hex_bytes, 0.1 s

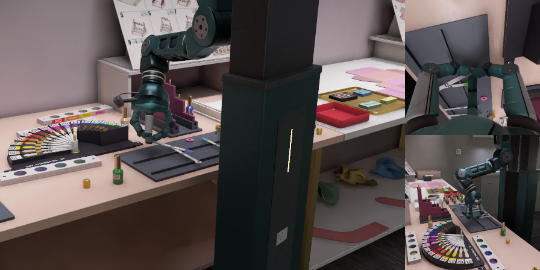R -119 523 1418, -3 100 3, 3 -3 100, 7, tips 0 -14 136, 7 4 133, -12 7 136. Base. Camera 564, 1 33 94, 100 -4 0

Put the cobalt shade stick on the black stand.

84A7FC7EB7F1818714FFF800800800800800800800800800800800800
